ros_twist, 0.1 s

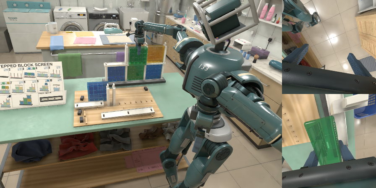R 212 -719 299, 0 0 -100, 4 -100 0, 50. L 239 301 373, 0 -1 -100, 57 82 -1, 110. Base. Camera 588 738 855, -24 -81 -53, -97 24 7

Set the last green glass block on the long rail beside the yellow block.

right_twist: {linear: {x: -0.005, y: -0.022, z: -0.004}, angular: {x: 0.00, y: 0.00, z: 0.00}}
right_gripper: {position: 0.040}
left_twist: {linear: {x: 0.000, y: 0.000, z: 0.000}, angular: {x: 0.00, y: 0.00, z: 0.00}}
left_gripper: {position: 0.110}
cmd_vel: {linear: {x: 0.000, y: 0.000}, angular: {z: 0.00}}
